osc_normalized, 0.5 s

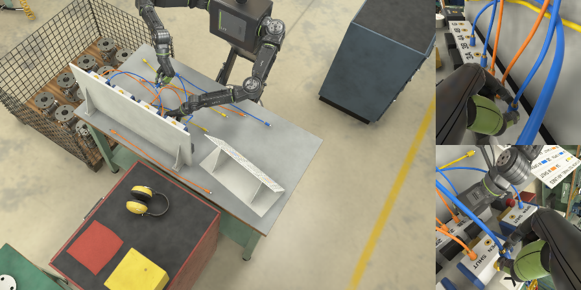R 588 -107 1127, 66 -24 -71, -3 94 -34, 3, tips 15 35 124, 16 60 126, 7 45 62, -10 43 56, -22 42 51. L 647 -24 862, 67 11 -74, 4 98 17, 1, tips 15 -36 124, 17 -60 126, 7 -45 62, -10 -43 56, -22 -42 51. Base. Camera 1390 686 2550, -42 -23 -88, -54 84 3

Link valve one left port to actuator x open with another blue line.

[-0.005, 0.001, 0.003, 0.000, 0.000, 0.000, 0.99, 0.000, 0.000, 0.000, 0.000, 0.000, 0.000, 0.000, 0.000, 0.000, 0.000, 0.000, 0.000, 0.000, 0.000, 0.000, 0.100, -0.002, -0.001, 0.000, 0.000, 0.000, 0.99, 0.001, -0.018, -0.015, 0.000, 0.012, -0.011, 0.000, 0.000, 0.000, 0.000, 0.000, 0.000, 0.000, 0.000, 0.000, 0.000, 0.000, 0.000]
